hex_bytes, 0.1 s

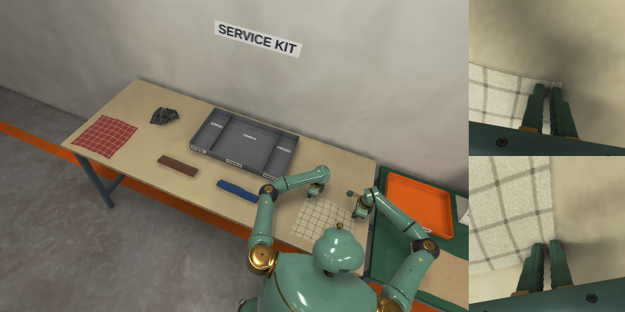R 725 1273 640, 0 100 0, 44 0 90, 9. L 503 1273 754, 0 100 1, 43 -1 90, 10. Base. Camera 1287, 5 78 62, 100 -7 0

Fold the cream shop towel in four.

8017FA800800800800F0B7FF7F880080680B800F0C800800800
